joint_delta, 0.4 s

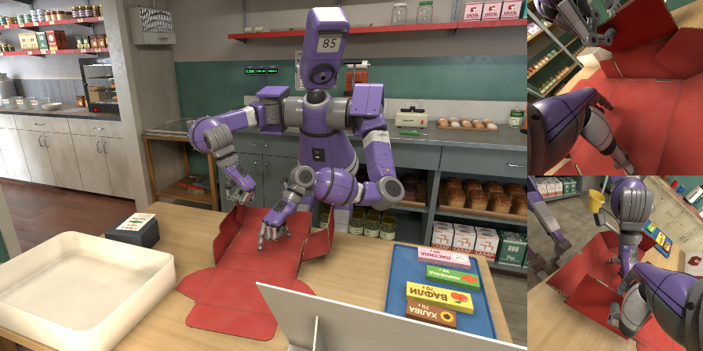R joints 111 39 -77 89 98 -84 -48, 522 -132 127, 4 -29 -96, -12 95 -29, 0, tips 18 35 107, 19 52 108, 6 46 63, -10 43 56. L joints 70 21 -56 108 26 -79 35, 507 -18 12, 1 -1 -100, -89 46 -1, 72, tips 15 13 123, 15 -104 124, 6 -43 74, -10 -40 66. Torso joints 381. Base. Camera 1382 333 580, -86 -37 -34, -39 92 -3

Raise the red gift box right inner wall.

R508520531471540477459514t500489500i498514500m500499505r500499505 L488503493488491519497485t502479505i501513503m500500500r500500500 B500500500
